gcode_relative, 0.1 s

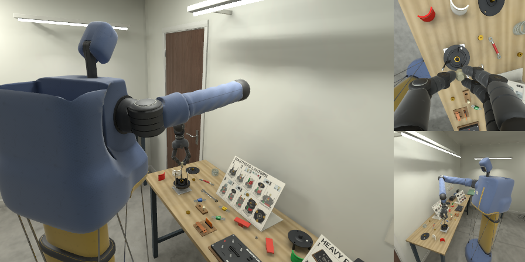R 627 -162 1074, 4 -7 -100, 54 -83 9, 11, tips 0 -18 177, 15 15 178, -15 16 178. Base. Camera -682 -696 1780, 90 30 -32, 32 -95 3

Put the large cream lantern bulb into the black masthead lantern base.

G91 G1 X0.7 Y0.7 Z-0.6 A-0.3 B0.5 C-0.2 S0.0
